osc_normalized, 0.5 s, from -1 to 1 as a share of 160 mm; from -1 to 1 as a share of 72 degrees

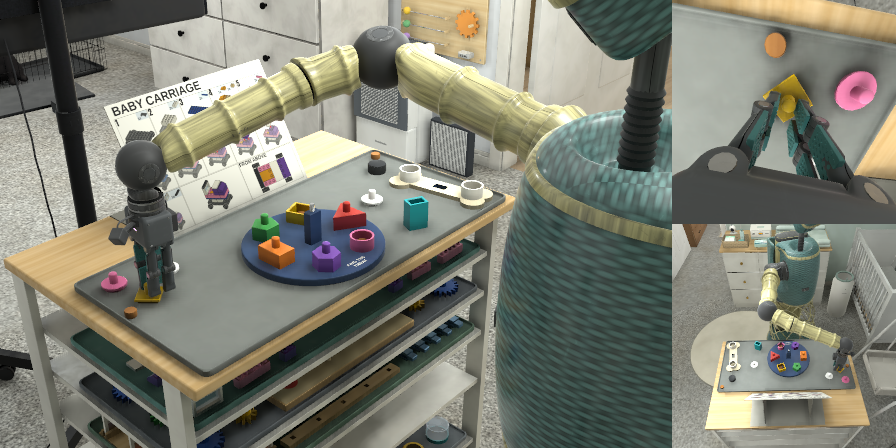R 846 -32 39, 0 0 -100, 89 -46 0, 22. Base. Camera -17 1060 871, 37 -80 -47, -91 -41 -2

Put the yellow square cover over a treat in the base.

[-0.002, -0.005, 0.126, 0.000, 0.000, 0.000, 1.00, 0.000, 0.000, 0.000]
